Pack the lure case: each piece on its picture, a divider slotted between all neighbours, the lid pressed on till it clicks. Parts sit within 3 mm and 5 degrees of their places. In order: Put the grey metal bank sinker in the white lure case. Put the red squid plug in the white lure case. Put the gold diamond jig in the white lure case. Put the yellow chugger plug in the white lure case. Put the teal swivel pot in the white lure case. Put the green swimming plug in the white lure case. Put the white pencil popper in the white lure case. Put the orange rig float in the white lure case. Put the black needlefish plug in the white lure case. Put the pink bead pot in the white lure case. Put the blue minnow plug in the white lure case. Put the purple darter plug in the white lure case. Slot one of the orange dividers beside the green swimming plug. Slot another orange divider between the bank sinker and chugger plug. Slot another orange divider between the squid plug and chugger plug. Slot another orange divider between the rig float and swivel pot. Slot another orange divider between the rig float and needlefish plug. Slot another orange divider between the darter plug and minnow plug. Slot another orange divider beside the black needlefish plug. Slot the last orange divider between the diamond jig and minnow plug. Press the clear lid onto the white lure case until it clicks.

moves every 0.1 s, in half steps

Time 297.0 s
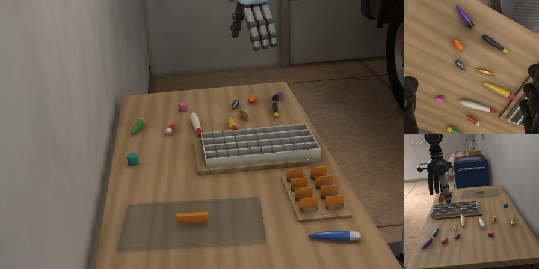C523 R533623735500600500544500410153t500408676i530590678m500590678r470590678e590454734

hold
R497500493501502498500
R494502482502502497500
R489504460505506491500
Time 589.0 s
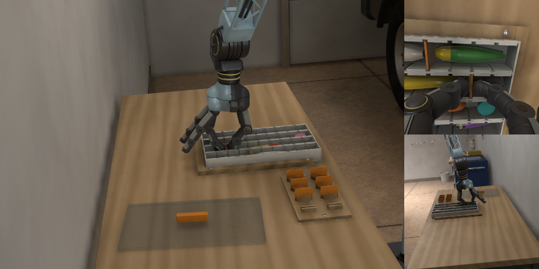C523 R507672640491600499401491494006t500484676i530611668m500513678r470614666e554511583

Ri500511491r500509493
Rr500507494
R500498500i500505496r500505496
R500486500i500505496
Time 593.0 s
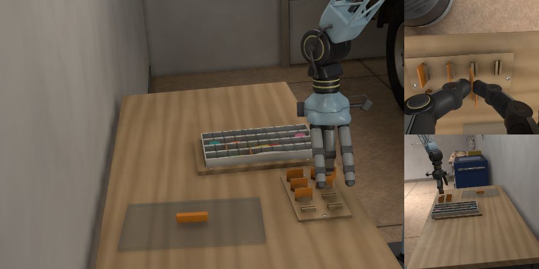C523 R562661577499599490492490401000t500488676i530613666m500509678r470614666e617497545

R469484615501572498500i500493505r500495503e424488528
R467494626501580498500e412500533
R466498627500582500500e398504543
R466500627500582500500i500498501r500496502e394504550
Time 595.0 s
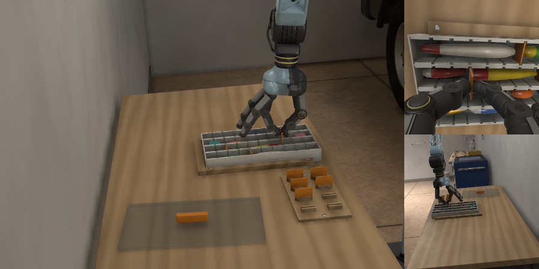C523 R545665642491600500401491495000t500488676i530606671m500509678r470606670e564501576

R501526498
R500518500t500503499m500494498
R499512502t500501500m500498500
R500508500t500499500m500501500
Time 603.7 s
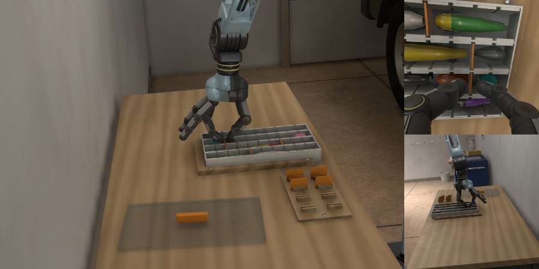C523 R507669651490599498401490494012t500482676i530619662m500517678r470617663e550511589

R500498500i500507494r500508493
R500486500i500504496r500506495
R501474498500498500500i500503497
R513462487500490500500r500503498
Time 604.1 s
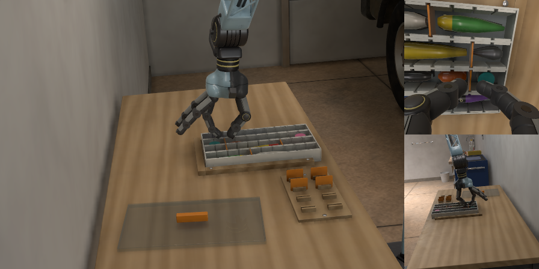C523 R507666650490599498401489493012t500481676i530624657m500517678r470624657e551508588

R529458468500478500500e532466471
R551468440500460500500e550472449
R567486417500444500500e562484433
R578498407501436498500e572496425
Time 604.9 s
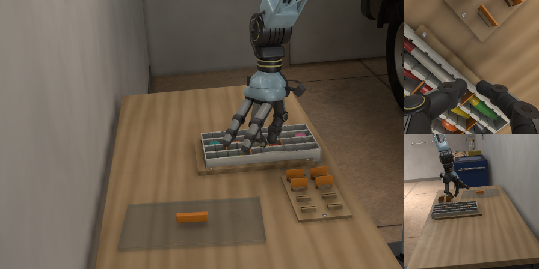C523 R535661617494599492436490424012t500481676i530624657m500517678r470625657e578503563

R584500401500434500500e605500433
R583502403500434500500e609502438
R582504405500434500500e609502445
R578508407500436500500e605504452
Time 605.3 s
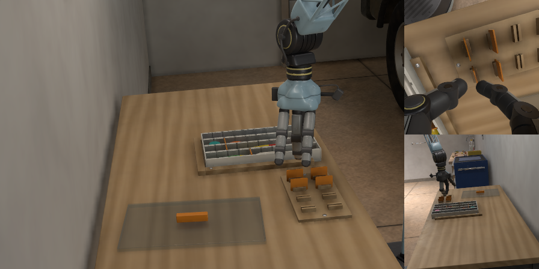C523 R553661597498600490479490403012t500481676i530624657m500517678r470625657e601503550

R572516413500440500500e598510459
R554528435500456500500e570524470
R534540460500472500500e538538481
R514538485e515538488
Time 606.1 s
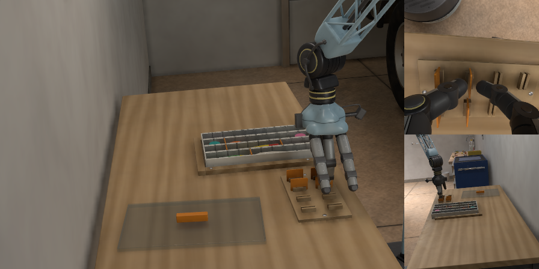C523 R563671584501600490508490401012t500482676i530624657m500517678r470625657e616512542

R499502502
hold
hold
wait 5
R499500502500504500500t500504500m500496500
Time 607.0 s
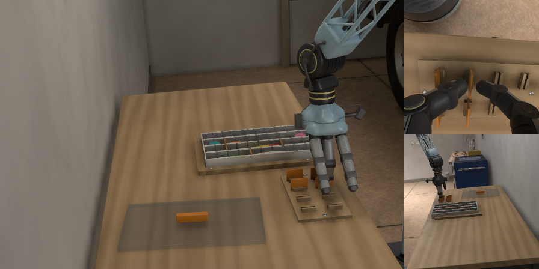C523 R563672584501599490508490401012t500482676i530624657m500517678r470625657e616512542

R497500501500508500500t500505500m500495500
Rt500505500m500495500
R500502500t500505500m500495500
R503504499t500505500m500495500
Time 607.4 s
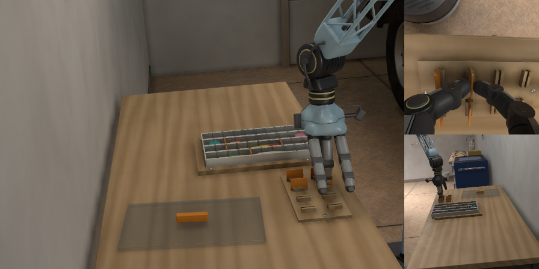C523 R563672585500600490504490401001t500487676i530624657m500511678r470625657e615512543

Rt500502500m500498500
R500490500t500503499i500498502m500495498r500498501
R499476502t500503498i500495504m500494497r500495505
R496454507500504500500t500505498i500493506m500492497r500493506e506456506
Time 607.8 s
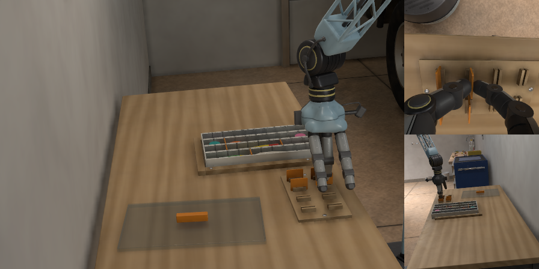C523 R563669585500599490504490401000t500488676i530621659m500510678r470622659e615510543

R490440517500512500500i500492506r500492506e500444512
R475444541500528500500i500493505r500492506e470448522
R459462566500544500500i500492505r500493505e435464533
R443480589500558500500i500494504r500492505e410482539
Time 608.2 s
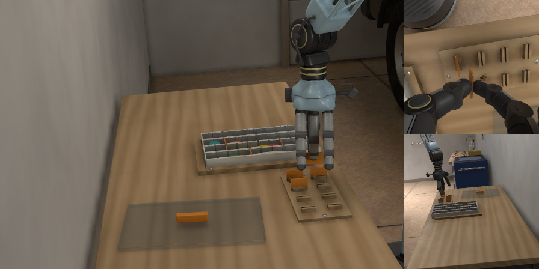C523 R556659594498599490481490402000t500488676i530612666m500510678r470613666e609500547

R437492602501566498500e397496545
R437498607501570498500i500497503r500494503e393502552
R437500607500570500500i500496503r500497502e393500559
R435500606500570500500e394498566
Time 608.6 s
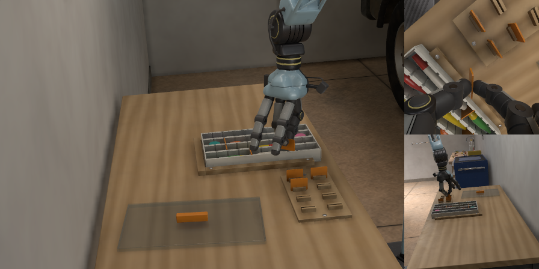C523 R543658616494599492436490424000t500488676i530608669m500510678r470606670e588500557

R435500606500570500500e398498571
R435502606502570501500e405498575
R438506605502570501500e411500579
R438510601502568501500e416504580
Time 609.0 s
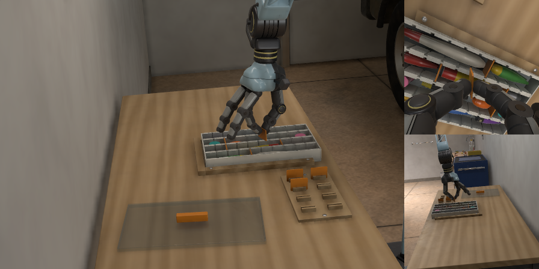C523 R530659638491600496407490464000t500488676i530607670m500510678r470606671e567499573

R442514594500562500500e424508578
R454512571500546500500e446508558
R473510544502530501500e468508537
R488502519502514501500e487502513
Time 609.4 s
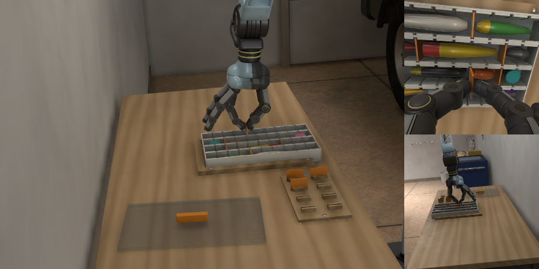C523 R522662651491600499401491494000t500488676i530607670m500510678r470606671e555501586

R497500505e497502501
Re501502498
hold
hold
hold
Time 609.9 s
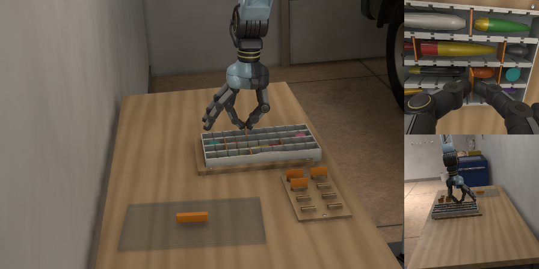C523 R522662652490600499401490494000t500488676i530607670m500510678r470606671e554501587

hold
R501500498
hold
hold
hold
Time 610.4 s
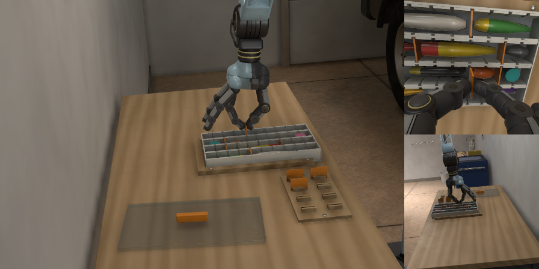C523 R522662651490600499401490494000t500488676i530607670m500510678r470606671e554501586

R501506503
R501516503499502502500
R501526503
R502530501498502499500
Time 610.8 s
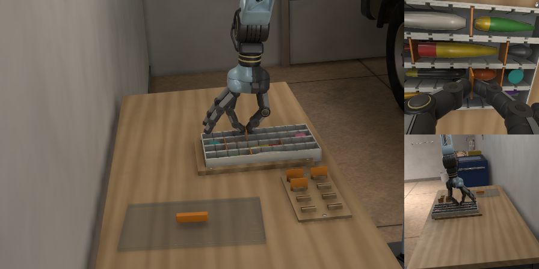C523 R522665652490599499401490495000t500488676i530607670m500510678r470606671e553504587

R502528501
R502522501t500503499i500499501m500495498
R500514500t500501499i500499500m500498499
R500508500t500499500i500500499m500501500
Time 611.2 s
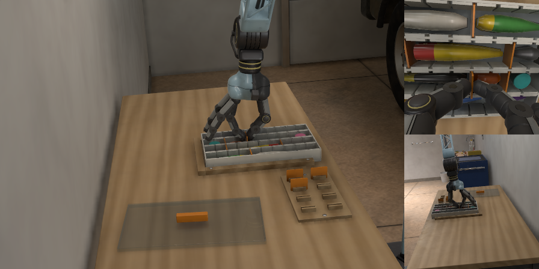C523 R522670652491600499401491495000t500488676i530605671m500510678r470606671e551508588

R500506500i500501499
Rt500499500m500501500
R500502500t500499500i500501500m500501500
Rt500497500m500503500
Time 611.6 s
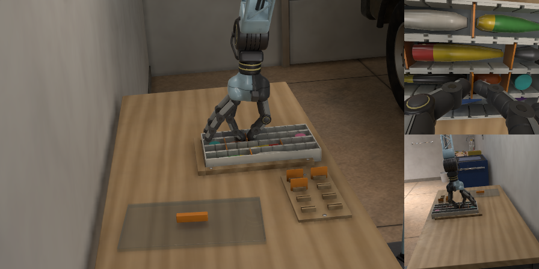C523 R522670652491600499401490495002t500487676i530607670m500512679r470606671e551508588

Rt500494500i500505497m500505500r500506496
Ri500511493r500512492
Ri500513491r500514490
Ri500511492r500512491
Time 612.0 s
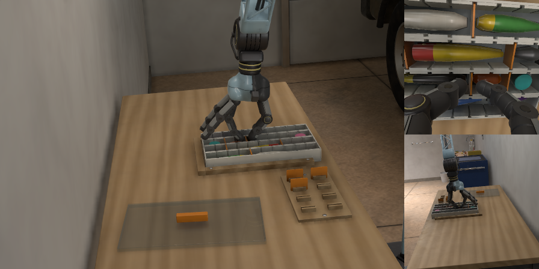C523 R522670652491600499401490495012t500481676i530618662m500516679r470618663e551508588

Ri500507494r500508494
Ri500504496r500505496
R502494501i500502498m500500499
R502482501i500505496r500501499e508488495
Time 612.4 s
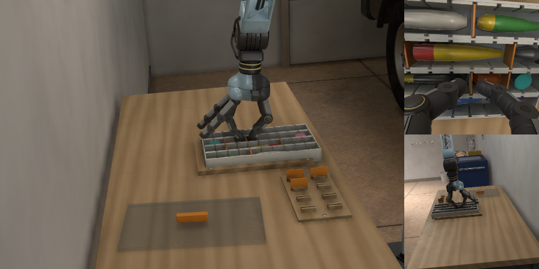C523 R522670652491600499401490495012t500481676i530620661m500516678r470624658e551508588

R505466489500492500500i500505496
R511454471500480500500
R521454443500462500500e550460453
R534466415500442500500e569474430
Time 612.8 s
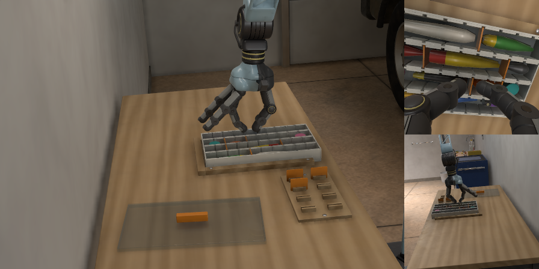C523 R525661644491600497403490476013t500481676i530624658m500517678r470625657e557501583

R542478390500428500500e584484418
R546488380502422501500e591492417
R548494379500420500500e593496421
R547498378500420500500e593498428
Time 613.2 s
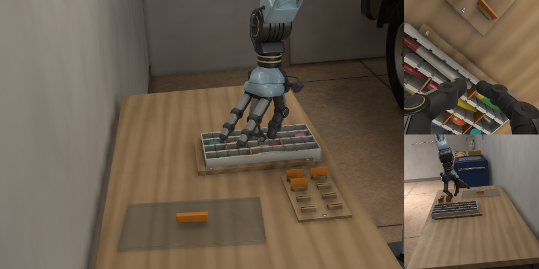C523 R535658619493599493431490428013t500481676i530623658m500517678r470625657e576499566

R545498377500420500500e596498435
R545498377500418500500e597496442
R543496384500422500500e590494452
R543494392500428500500e586492459
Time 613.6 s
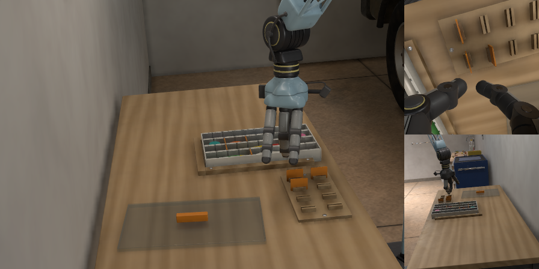C523 R544658595498600491481491402013t500481676i530623658m500517678r470625657e596498553

R532494414498442499500e564494472
R522496441498460499500
R512498470498480499500
hold
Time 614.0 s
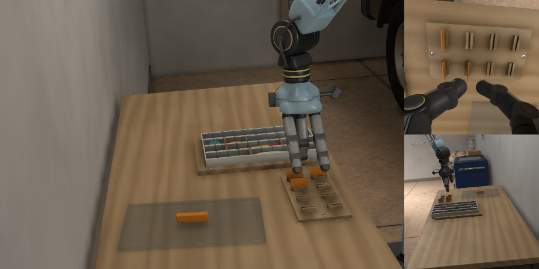C523 R548657583500600490507490401013t500481676i530623658m500517678r470625657e606497549

hold
hold
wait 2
R499500502
hold
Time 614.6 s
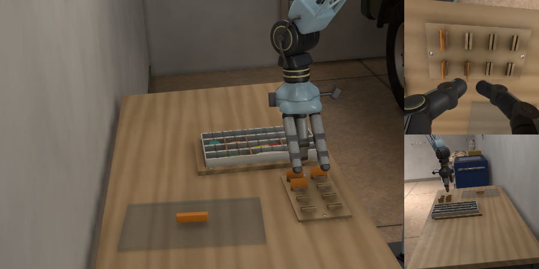C523 R548657584501599490506490401013t500481676i530623658m500517678r470625657e606497549

hold
hold
R500506500
R500514500
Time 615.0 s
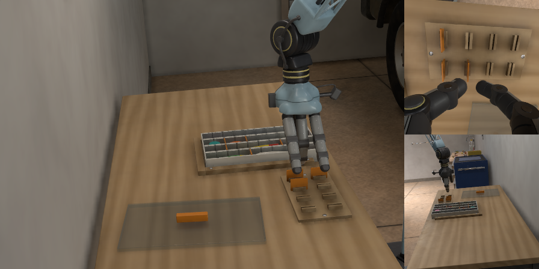C523 R548658584501599490506490401013t500481676i530623658m500517678r470625657e606498549

R499528502
R499538502
R499546502e491546492
R500546500
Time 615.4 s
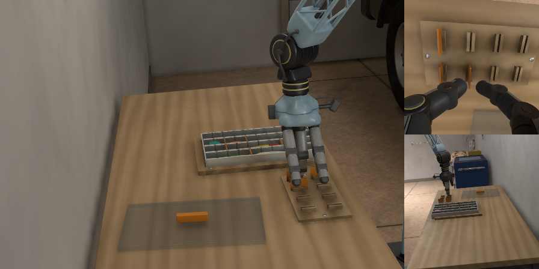C523 R548666584501600490506490401013t500481676i530623658m500517678r470625657e604504548

R501536498
R500524500
R501514503
R499510502
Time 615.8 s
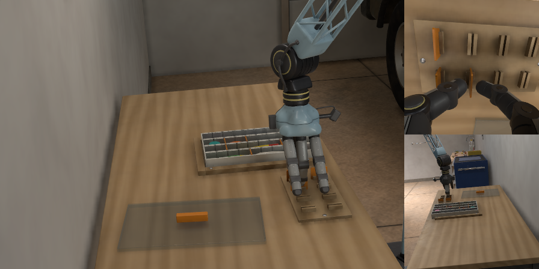C523 R548671584501599490506490401013t500481676i530623658m500517678r470625657e602510547

hold
R500502500
hold
hold
R500500500500502500500t500503499m500499500
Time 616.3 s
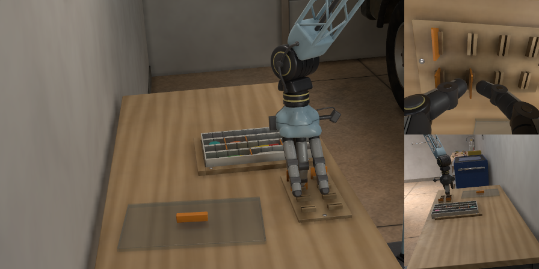C523 R548672584501599490506490401013t500481676i530623658m500517678r470625657e602510547

R500500500500504500500t500506499m500496500
R500502500t500506500
Rm500496500
R499504502t500504500m500496500
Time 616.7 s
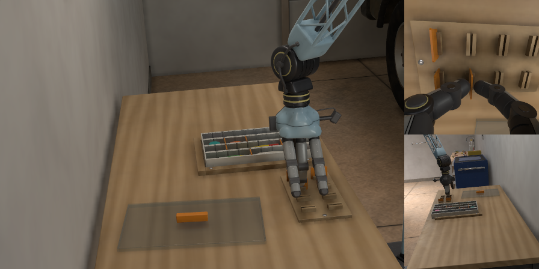C523 R548672584500599490504490401004t500486676i530623658m500513678r470625657e602510547

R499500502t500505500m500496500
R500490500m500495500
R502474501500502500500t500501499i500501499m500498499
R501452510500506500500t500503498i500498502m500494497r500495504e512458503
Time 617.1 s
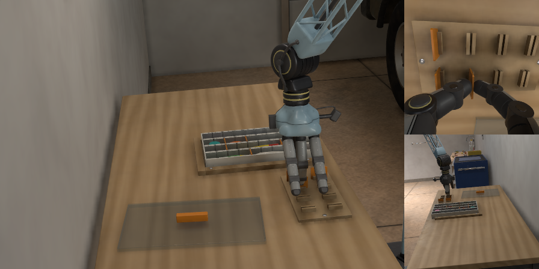C523 R548670584500599490504490401000t500488676i530623658m500511679r470625657e602508548

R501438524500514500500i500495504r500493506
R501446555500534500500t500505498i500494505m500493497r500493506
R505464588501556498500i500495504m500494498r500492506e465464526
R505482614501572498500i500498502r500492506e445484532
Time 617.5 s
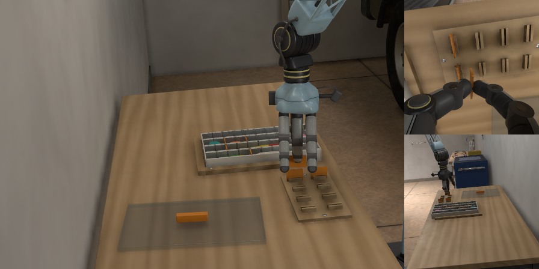C523 R548659594498599490481490402000t500489676i530615665m500510678r470617664e600499551

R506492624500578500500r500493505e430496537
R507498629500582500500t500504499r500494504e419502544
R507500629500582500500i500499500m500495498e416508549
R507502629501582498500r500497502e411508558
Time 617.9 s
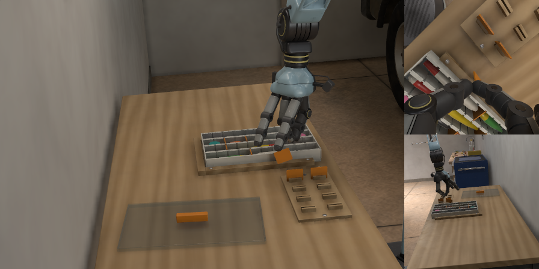C523 R550658620493599492430489429000t500490676i530614666m500509678r470609669e584499560

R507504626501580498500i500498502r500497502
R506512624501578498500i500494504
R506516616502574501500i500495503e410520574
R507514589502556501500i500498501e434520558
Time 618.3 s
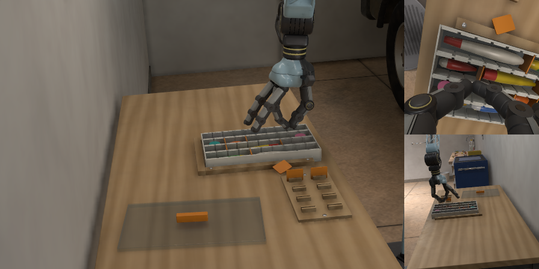C523 R551660646490599497403490478000t500490676i530609669m500509678r470607671e564502575

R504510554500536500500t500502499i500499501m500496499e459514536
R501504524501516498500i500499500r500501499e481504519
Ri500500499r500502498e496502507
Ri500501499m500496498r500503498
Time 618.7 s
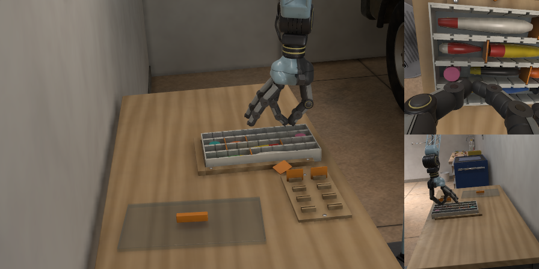C523 R551662653491600499401490494000t500490676i530607670m500509678r470607670e558503581

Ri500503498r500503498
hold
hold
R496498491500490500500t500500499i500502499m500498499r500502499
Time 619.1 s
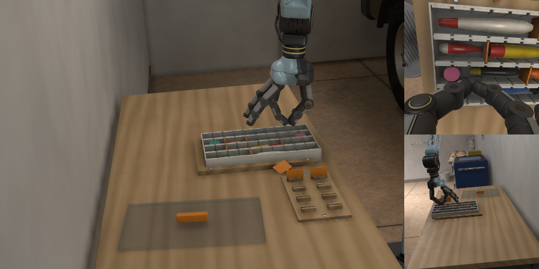C523 R551662653491600499401491494000t500490676i530610668m500509678r470610668e559503580

R495494478500474500500t500493500i500507495m500506500r500507495
R490490456500450500500t500485500i500512491m500514500r500513491
R485486437500428500500t500483500i500512490m500516500r500513490e559502438
R481486420500410500500i500509493e575512428
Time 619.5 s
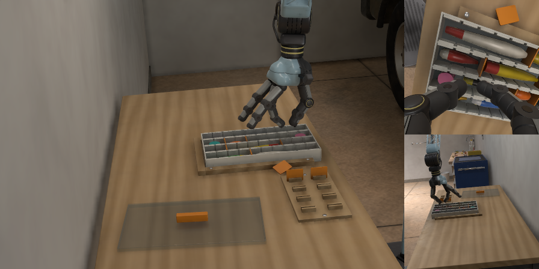C523 R549660645491600496408491462019t500479676i530620660m500520678r470621660e566503573

R482488411500400500500t500494500m500505500e579512429
R478490409499396502500e577512437
R477490411499396502500e571510445
R480492415500404500500e566508454
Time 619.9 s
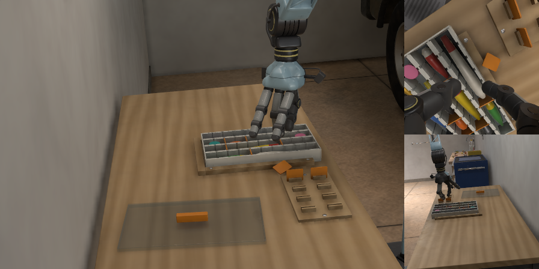C523 R545657626496600491458490410030t500473676i530625657m500525678r470625657e582505559

R481490425500416500500e554504465
R487494445498438499500e539504475
R492496467498462499500
R497498486500484500500
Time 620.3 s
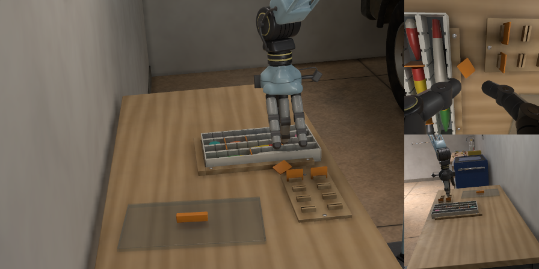C523 R543656614501600490503490401030t500473676i530625657m500525678r470625657e591506554

R498498496
R500500500499500502500
hold
hold
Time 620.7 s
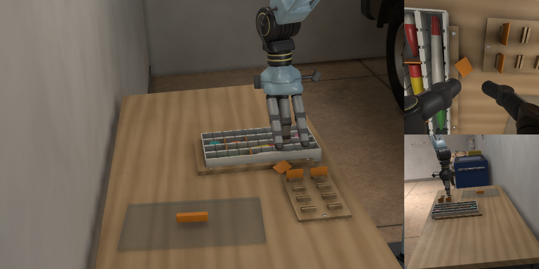C523 R542656614500600490506490401030t500473676i530625657m500525678r470625657e591506553

R499502502501490498500t500498500m500502500
R499506502501476498500t500494500m500506500
R497510501504452498500t500491500m500509500
R499512502507430497500t500489500m500511500e521538480
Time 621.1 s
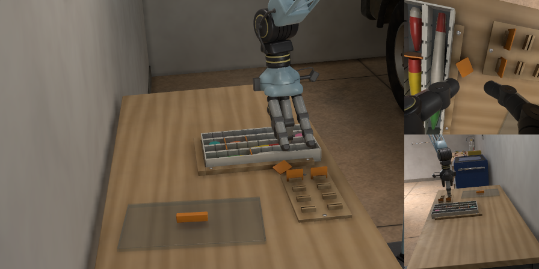C523 R542657614503600492523491403039t500468676i530625657m500530678r470625657e592509553

R498512499508412498500t500489500m500510500e532544475
R500512500508402498500e541546471
R498514499509400501500e545548473
R500522500508402502500e551552470
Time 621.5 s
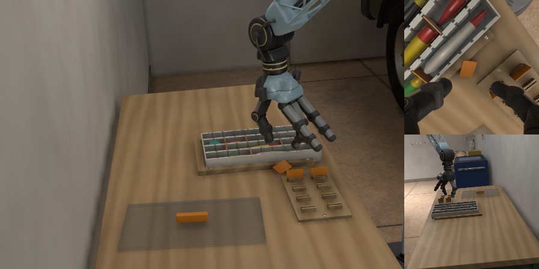C523 R542660614506600501579496438058t500458676i530625657m500540678r470625657e599518547

R500528500507408504500e549554474
R502534501507416504500e547556477
R501530503505438503500e539550482
R502520501502460504500e524536491
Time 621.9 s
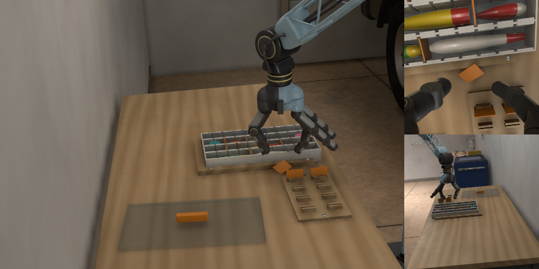C523 R542666614501600508600499492059t500458676i530625657m500540678r470625657e608529543

R500510500501482503500
hold
R500500500500500500500
R500500500
R500502500
